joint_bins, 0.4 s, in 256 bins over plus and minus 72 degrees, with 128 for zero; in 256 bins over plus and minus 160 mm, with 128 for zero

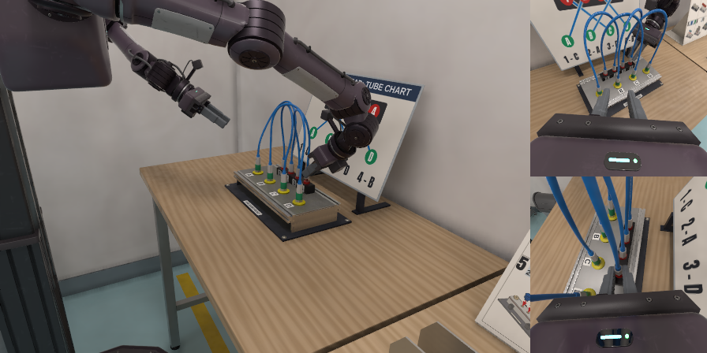R joints 75 16 -121 32 -39 64 24, 597 -119 114, -18 68 -71, 97 26 0, 13. L joints 68 65 -112 135 8 -41 70, 425 70 232, 67 -47 -58, -57 -82 0, 32. Torso joints 899. Base. Camera 55 -902 478, 43 82 -37, 89 -46 0

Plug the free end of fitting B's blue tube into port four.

127 127 127 126 129 129 128 0 128 128 128 128 128 128 128 73 128 128 128 128
